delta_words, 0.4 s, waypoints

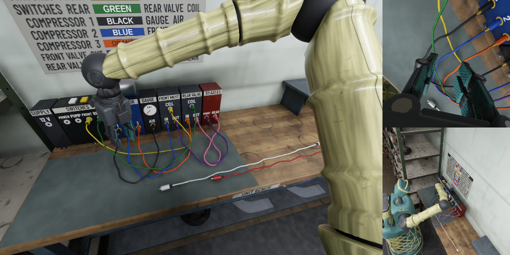R -232 369 405, -6 100 5, 61 0 79, 42. Head -4 39. Camera 499, 0 62 78, 100 0 0

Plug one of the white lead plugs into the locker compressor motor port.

R right 61 down 18 near 36 ccw 17 open 1 E500498
